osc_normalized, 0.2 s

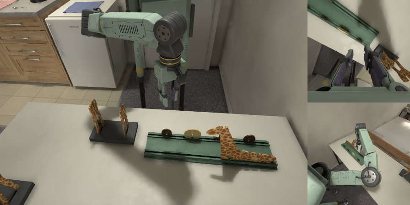R 631 -54 252, -1 0 -100, 30 -96 0, 30. Base. Camera 1120 -151 704, -72 6 -69, 13 99 -5

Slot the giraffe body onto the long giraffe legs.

[0.104, 0.283, 0.021, -0.006, -0.007, 0.215, 0.50, 0.000, 0.000, 0.000]
